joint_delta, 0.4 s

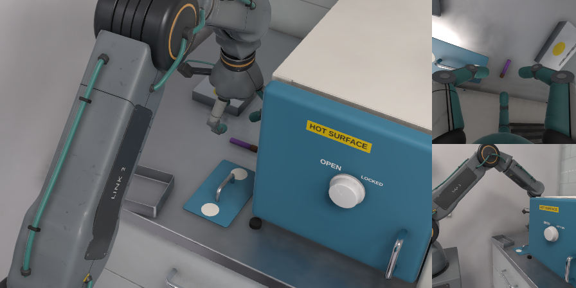R joints -3 37 85 -9 55 -9, 653 53 89, 17 8 -98, 98 -10 16, 56, tips 0 -36 137, 31 18 137, -31 18 137. Torso joints 521. Camera -285 -407 930, 67 35 -66, 50 -87 4

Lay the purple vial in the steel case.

R494569414427540490501t500500501i500500500m500500500
